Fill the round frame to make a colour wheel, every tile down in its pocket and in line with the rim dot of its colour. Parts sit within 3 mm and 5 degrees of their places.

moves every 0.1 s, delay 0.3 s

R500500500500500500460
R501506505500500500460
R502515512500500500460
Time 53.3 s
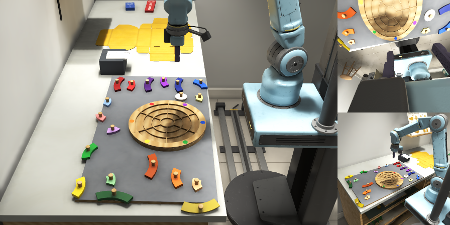C536 R508644527500600500502500600072e579558548

R503525521500500500469
R504534529
R505540534
R505542535
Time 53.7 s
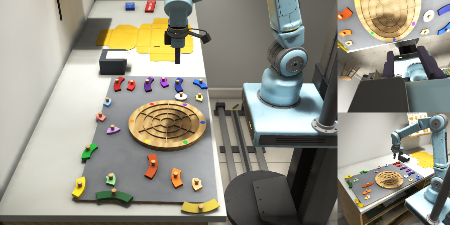C536 R509651532500600500502500600031e578558549

R505543536
R505542535
R505541535
R505542536
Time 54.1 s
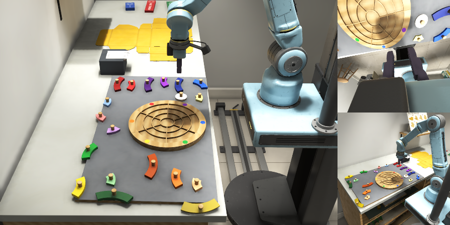C536 R511669547500600500502500600027e570561552

R505542532
R504540526
R502534518
R501525510
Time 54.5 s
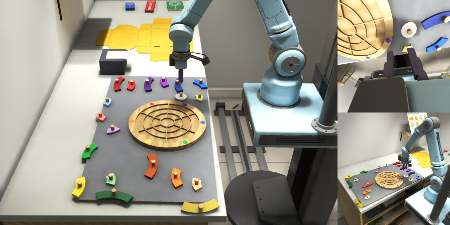C536 R514688562501600500502500600027e557567558

R501515504
hold
hold
R500500500
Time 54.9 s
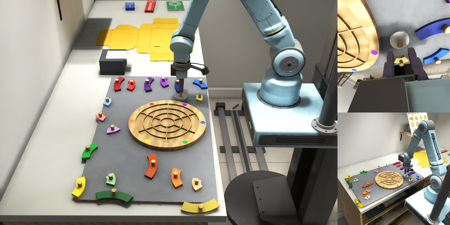C536 R514699567500600500502500600027e548573563

hold
R500502500
R500509500
R500516500
R500517500
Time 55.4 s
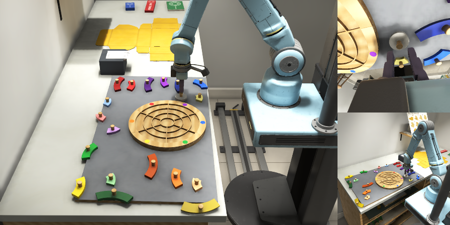C536 R515700567500600500502500600027e548574563

R500513501500500501473
R500507502
hold
hold
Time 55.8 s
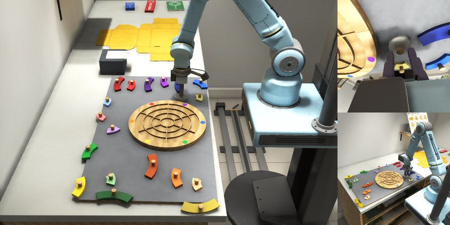C536 R515706567500600500502500600027e542578564

hold
hold
R500487499
R499473496
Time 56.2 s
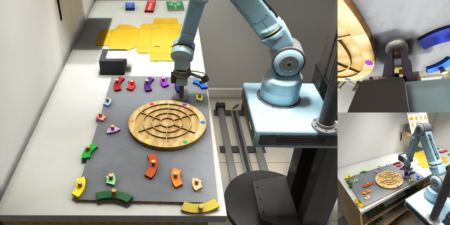C536 R515707568500600500502500600013e542578564

R495464483
R490464468
R485474454
R483489446499500499500
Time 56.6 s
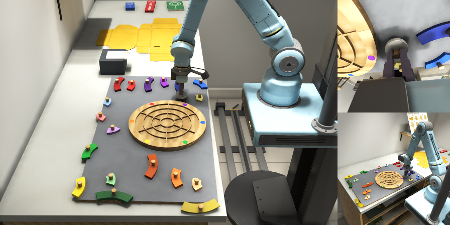C536 R514699566499600500503500600012e550572561

R481498441
R482501442
R484507447
R486514457
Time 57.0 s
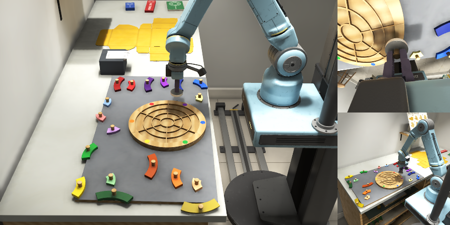C536 R507690546500600500502500600012e552571547

R491520474
R497521490
R500513499
hold
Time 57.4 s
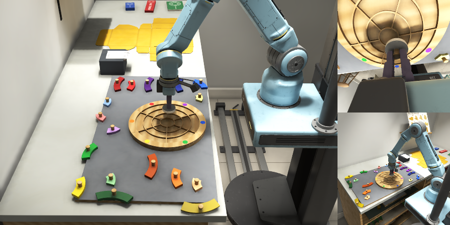C536 R501694524500600500502500600012e546577536

R500500501
hold
hold
hold
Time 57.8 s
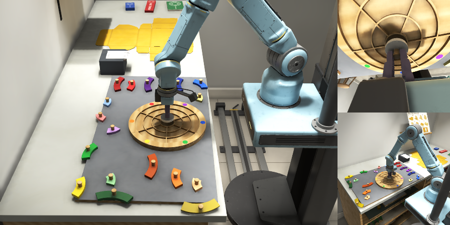C536 R500699523500600500502500600012e544579535

R500504499
R500508499501500500500
R500510499
R500508500
R500506500
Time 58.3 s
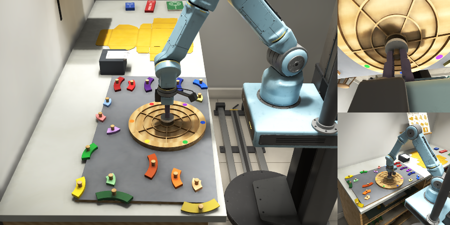C536 R500700523500600500502500600012e543580534

R500505500
R500504500
hold
hold
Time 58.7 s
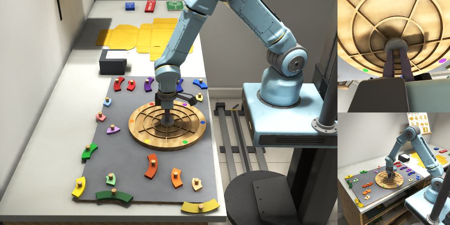C536 R500703523500600500502500600012e541582533

R500500500500500500510
R500500500500500500509
hold
hold
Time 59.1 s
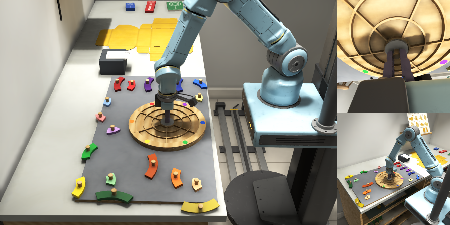C536 R500704523500600500502500600013e541582533

hold
R500500499
R500498498
R500487498
R498476500
R487475508
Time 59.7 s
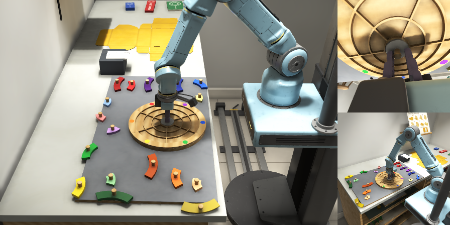C536 R500704523500600500502500600021e541582533

R474482516
R461489523
R455495526
R452499528
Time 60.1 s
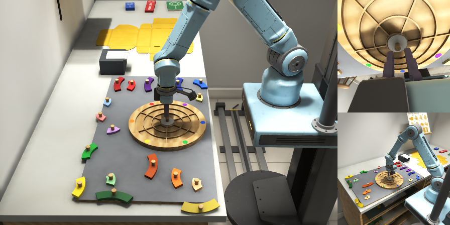C536 R496695525500600501502499600021e544578537

R452500529
R452500529
R452500528
R451500529
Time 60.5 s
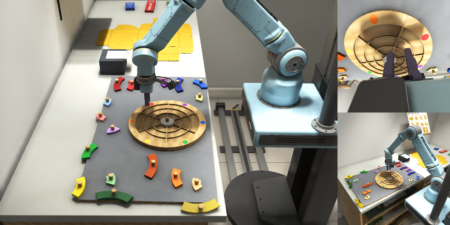C536 R477693537500600500502499600021e534586544

R453501528
R456505526
R462509522499500501500
R474514515
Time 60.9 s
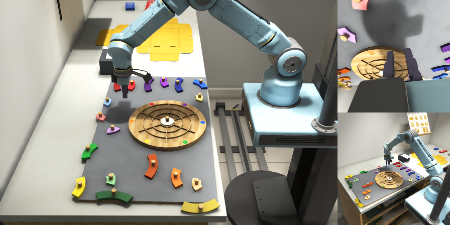C536 R456693550500600501502499600021e523600551

R486516509
R495510502
R499503500
hold
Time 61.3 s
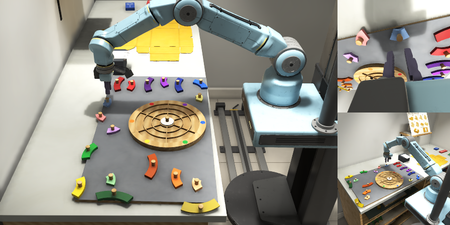C536 R442698558500600500502500600021e516613556

hold
R500509501
R501517501
R501519501
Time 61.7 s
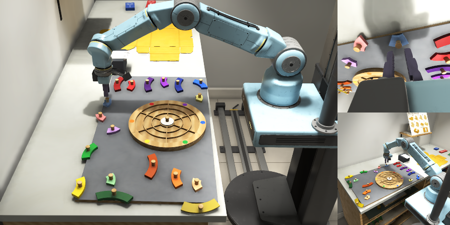C536 R441700558500600500502500600021e515614556

R500514501500500500479
R500508502
R500503502
hold
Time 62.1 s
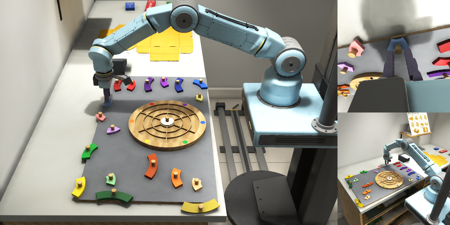C536 R441706559500600500502500600021e514617556

hold
hold
R501487500
R503474499
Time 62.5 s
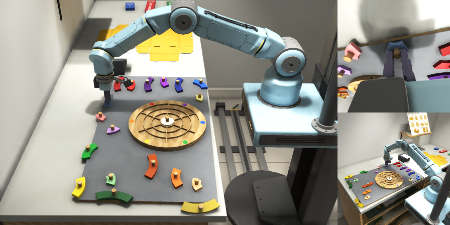C536 R441707559500600500502500600013e514618557

R513465493
R525464487500499500500
R537472480
R546485476500499499500
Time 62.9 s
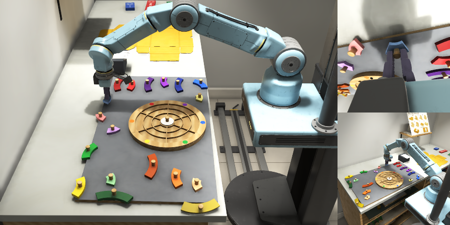C536 R442700559500600500502500600013e517610556

R549496475500498499500
R551499474
R551500474500498500500
R550500474
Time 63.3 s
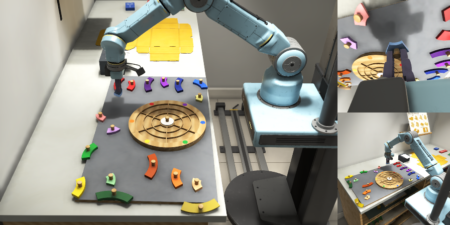C536 R459690550499600500501500600013e529591551

R551500474500498499500
R551500474
R551501474
R550502474500498500500
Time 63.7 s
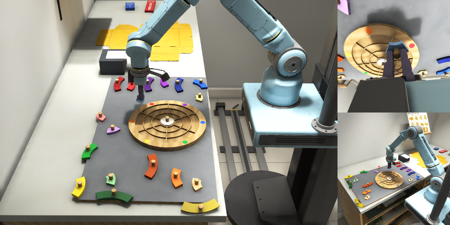C536 R481690538499600499498501600013e541579545

R545508477
R536515481
R521520489
R507519496
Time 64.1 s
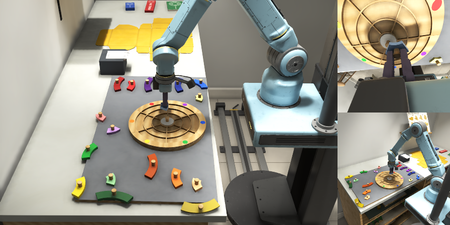C536 R503691527499600499496500600013e551573538

R501512500
hold
hold
R499500500
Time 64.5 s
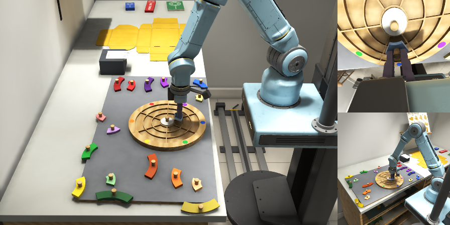C536 R511698523500600499495501600013e549575535

hold
hold
R500504500501499500500
R500509500
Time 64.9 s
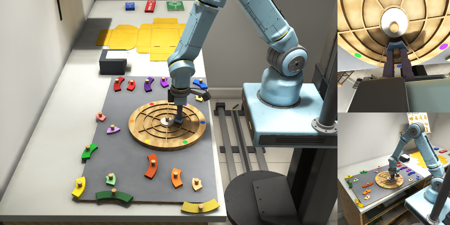C536 R511699523499600499496501600013e549575535

R500510500501500500500
R500508500
R500506500
R500506500
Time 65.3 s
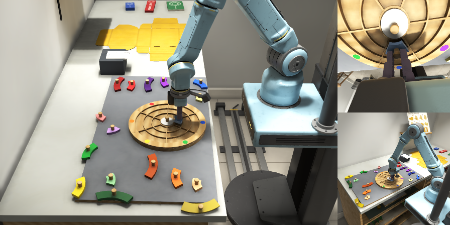C536 R511701523500600500495500600013e547577533

hold
hold
hold
R500500500500500500510
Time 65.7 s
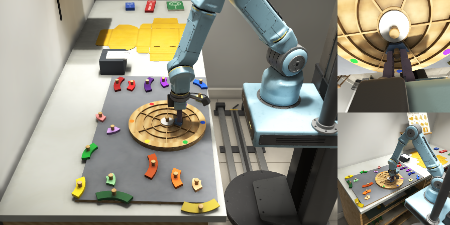C536 R511704523499600501495499600013e545579533

R500500500500500500508
hold
hold
hold
R500500498
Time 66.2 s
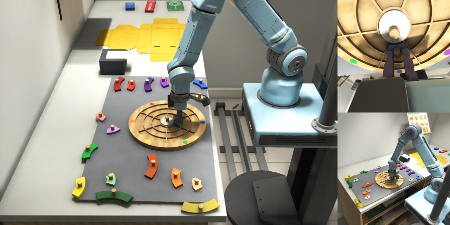C536 R511704523499600501495499600021e545579533

R500498497
R500487498
R500476497
R500476485500499500500
R499482470
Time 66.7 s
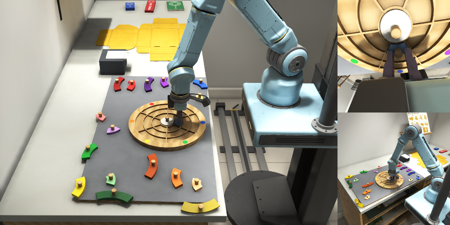C536 R511703522500600501495499600021e547577533

R497490457500498500500
R497496449
R497500445499498499500
R497500445499497499500
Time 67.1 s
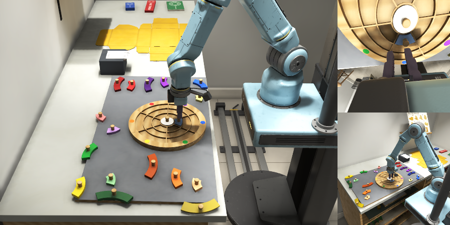C536 R511694513499600501494499600021e553574528

R497500446500497500500
R498500445500498500500
R498500445499498500500
R497501447499498500500
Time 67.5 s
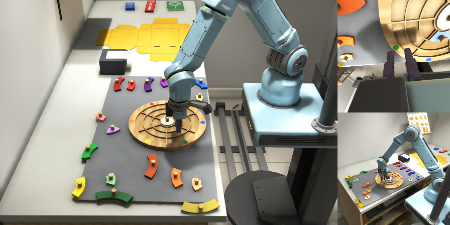C536 R509693490500600500490500599021e553579515

R497505450500498500500
R498509457500498500500
R499513471
R499515484499499500500
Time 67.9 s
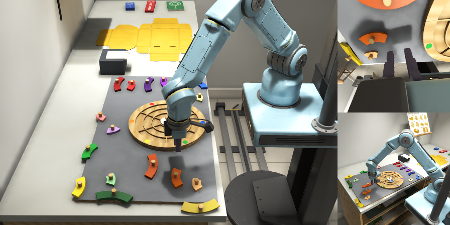C536 R508694466500600500487500599021e553588503

R499510495
hold
hold
hold
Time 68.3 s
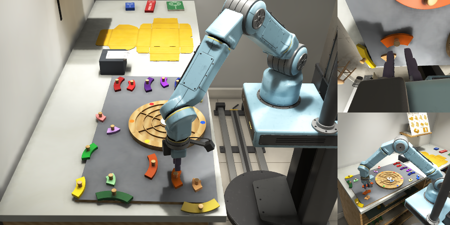C536 R507699455500600500485500599021e552594497

R499510500
R499518501
R499519501
R500513501500500500479
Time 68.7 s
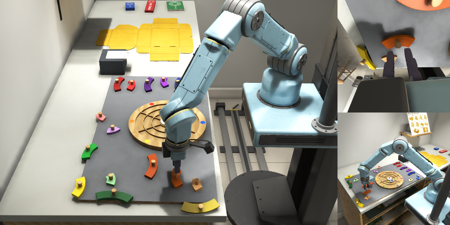C536 R507700455500600500485500599021e551595497

R500508502
hold
hold
hold
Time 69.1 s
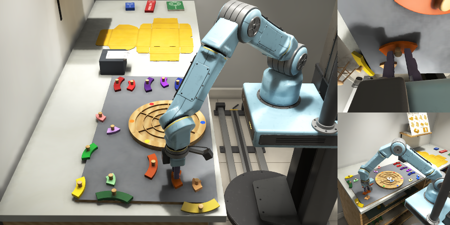C536 R507707455500600500485500599015e549598495

hold
R499488502
R498474505
R495463516
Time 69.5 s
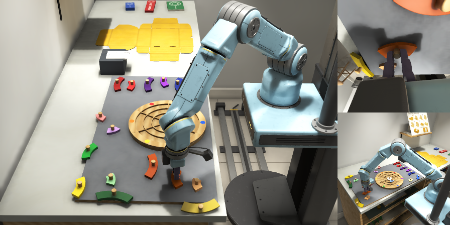C536 R507707455500600500485500599013e549598495

R490462529500501500500
R484473544500502500500
R481488552500502500500
R478496557500502500500
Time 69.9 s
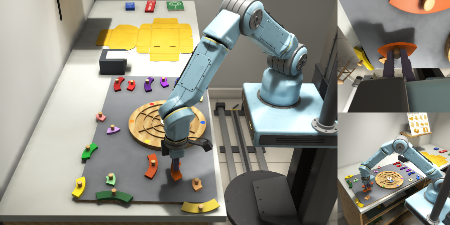C536 R505695460500600500485500599013e552588503

R478498558500502500500
R480500556500502500500
R479501558500502500500
R479500557500502500500
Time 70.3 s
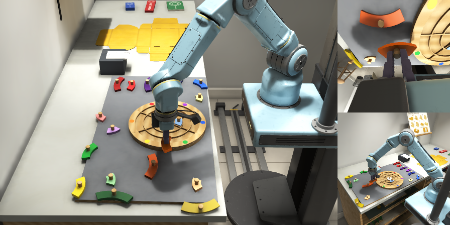C536 R497690484500600499488501599013e548583517

R479501556501502500500
R481507551501502500500
R484514543500502500500
R490520525
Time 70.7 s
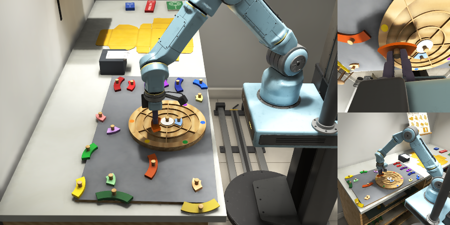C536 R488690509500600499491501600013e542582531

R497520509
R500513501
hold
hold
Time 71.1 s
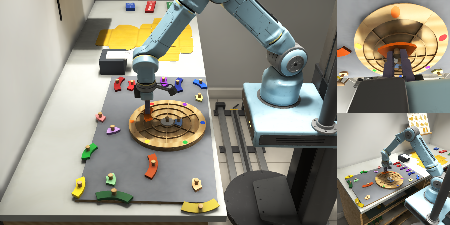C536 R482697524500600499493501600013e536586537

hold
R500504499
R500509500
R500510500
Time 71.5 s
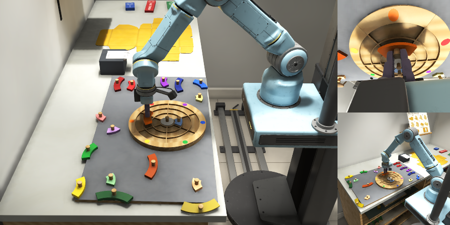C536 R482699524500600499493501600013e536586537

R500508500
R500507500
R500506500
hold
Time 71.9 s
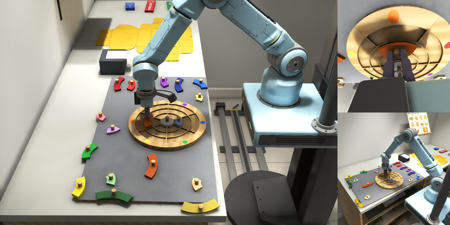C536 R482702524500600499493501600013e534588536

R500501500
hold
R500500500
R500500500500500500510
R500500500500500500508
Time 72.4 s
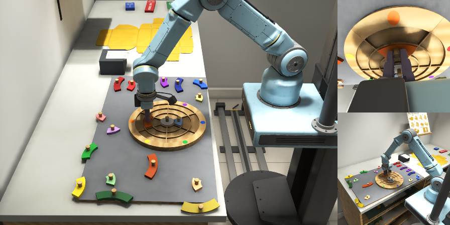C536 R482704524500600500493500600013e533589536

hold
hold
hold
R500500499
R500498497
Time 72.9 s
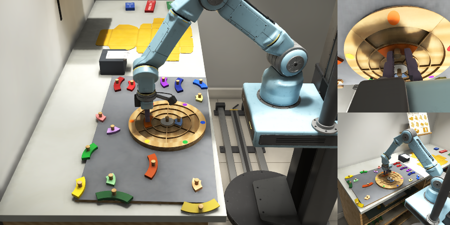C536 R482704524500600500493500600021e533589536

R500487498
R498476500
R485475504500499500500
R470481507500498500500
R455490510500498500500
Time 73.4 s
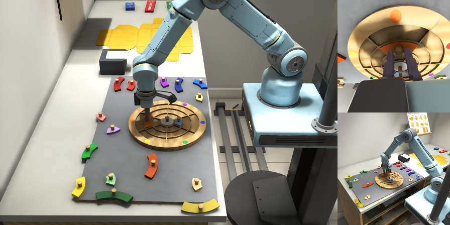C536 R482699523500600500493500600021e536587536

R448495512500497500500
R444499513500497500500
R445501513500497500500
R451505511500497500500
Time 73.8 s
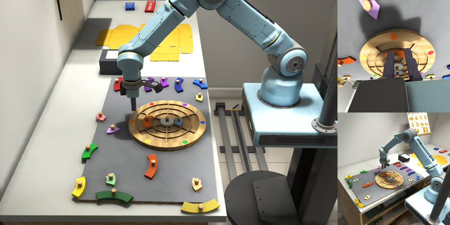C536 R464693527500600500490500599021e529593539

R456509510500498501500
R469513507500499501500
R483516504500499501500
R493511501
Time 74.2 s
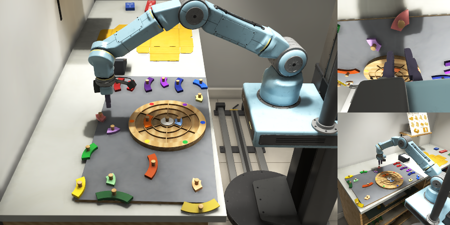C536 R442695533501600500486500599021e517612542

hold
hold
R500510500
R500519501
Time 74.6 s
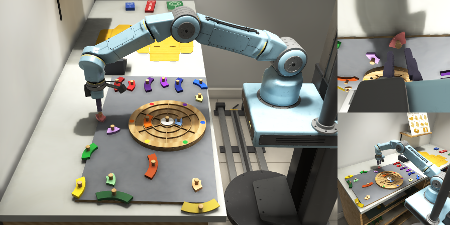C536 R438699534500600500485500599021e514619543

R501519501
R500513501500500500479
R500508502
hold
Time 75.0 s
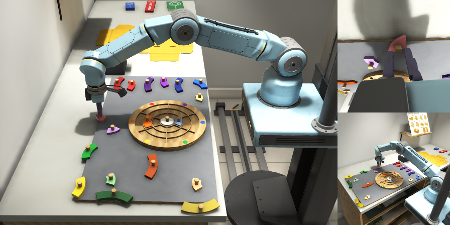C536 R438705534500600500485500599021e513622543

hold
hold
hold
R500486500500501500500
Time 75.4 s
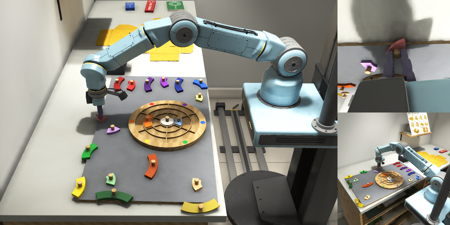C536 R438707535500600500485500599013e512623543

R504472500500504500500
R518462500500515500500
R532463500500528500500
R542473500500537500500
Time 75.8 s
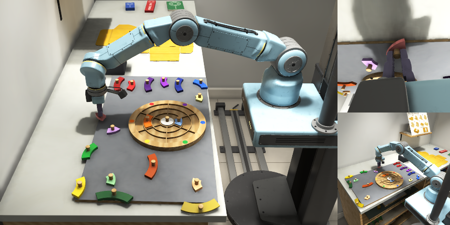C536 R438701535500600500488500599013e514619543

R547487500499543500500
R551497499499547499500
R555499499499550499500
R558500500499551499500
